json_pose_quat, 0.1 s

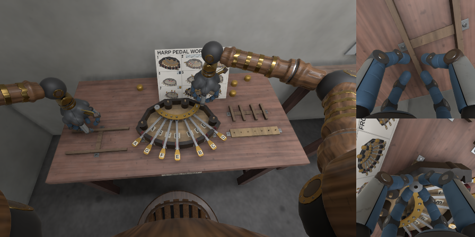R 633 -176 138, 0 -1 -100, -96 28 0, 22, tips 0 -20 179, 21 0 178, 0 21 179, -20 0 178. L 554 422 78, 0 -1 -100, -91 -41 0, 38, tips 0 29 179, 29 0 179, -1 -29 178, -28 0 179. Base. Head -4 58. Camera 106 -4 818, 52 -4 -85, -8 -100 0
{"right": {"position": [0.633, -0.176, 0.138], "rotation": [0.002, 0.599, -0.801, 0.002], "gripper": 0.022, "thumb": [0.000, -0.020, 0.179], "index": [0.021, 0.000, 0.178], "middle": [0.000, 0.021, 0.179], "ring": [-0.020, 0.000, 0.178]}, "left": {"position": [0.554, 0.422, 0.078], "rotation": [0.002, 0.840, -0.543, 0.003], "gripper": 0.038, "thumb": [0.000, 0.029, 0.179], "index": [0.029, 0.000, 0.179], "middle": [-0.001, -0.029, 0.178], "ring": [-0.028, 0.000, 0.179]}, "base": [0.000, 0.000, 0.000], "head": [-0.076, 1.013]}

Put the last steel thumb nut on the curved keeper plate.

{"right": {"position": [0.625, -0.149, 0.135], "rotation": [0.000, 0.663, -0.748, -0.001], "gripper": 0.007, "thumb": [0.000, -0.011, 0.175], "index": [0.011, -0.002, 0.173], "middle": [-0.001, 0.008, 0.172], "ring": [-0.009, 0.002, 0.173]}, "left": {"thumb": [0.000, 0.028, 0.179], "index": [0.028, -0.001, 0.179], "middle": [0.000, -0.029, 0.178], "ring": [-0.028, 0.001, 0.178]}}
